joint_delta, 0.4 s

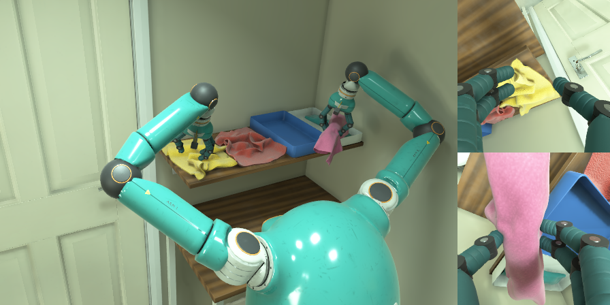R joints 119 101 -72 104 110 -103 -2, 385 -394 463, 32 1 -95, 78 57 26, 38, tips 0 -43 145, 12 14 146, -12 11 148. L joints 117 69 -56 109 -75 102 125, 411 152 485, 44 -8 -90, 55 81 20, 45, tips 0 32 145, 12 -30 147, -12 -31 147. Torso joints 484. Base. Camera -599 680 1069, 74 -49 -46, -53 -85 4

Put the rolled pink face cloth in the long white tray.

R508464490390450490268486t500515498i500492497m500485494 Lt500500500i500500500m500500500 B500500500
